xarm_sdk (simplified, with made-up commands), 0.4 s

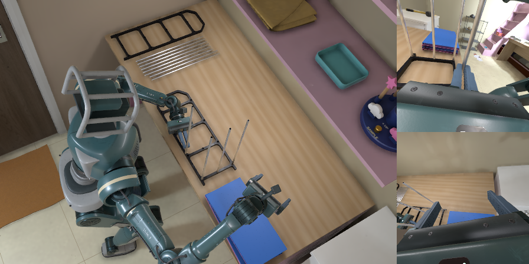R 513 -413 446, 74 36 -57, 44 -90 0, 110. L 364 -3 92, -1 -98 -18, -100 1 0, 7. Base. Camera 8 -785 1728, 23 44 -87, 94 -32 8
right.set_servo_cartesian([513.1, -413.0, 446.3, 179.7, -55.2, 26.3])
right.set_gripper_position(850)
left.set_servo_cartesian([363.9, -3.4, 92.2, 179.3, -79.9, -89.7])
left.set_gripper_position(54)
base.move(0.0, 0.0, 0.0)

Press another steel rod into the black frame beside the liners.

left.set_servo_cartesian([372.3, -12.0, 73.2, 179.5, -79.8, -89.7])
left.set_gripper_position(0)
